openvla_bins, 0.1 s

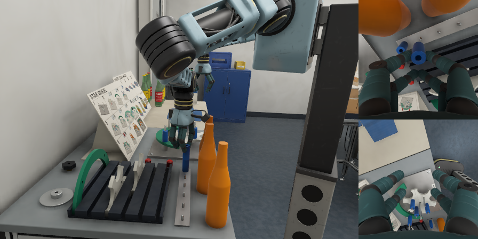R 121 -161 1305, 0 95 30, 93 12 -36, 46, tips 18 -31 131, 19 31 131, -19 31 130, -19 -31 130. L 8 90 847, -4 95 30, -42 25 -87, 17, tips 18 17 131, 19 -16 131, -19 -6 128, -19 6 128. Base. Camera 426, 4 -96 -29

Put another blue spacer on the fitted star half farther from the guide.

128 128 128 128 128 128 106 128 128 128 128 128 128 128 128 128 128 128 128 131 117 137 128 142 132 5 128 128 128 128 128 128 128 128 128 128 128 128 128 128 128
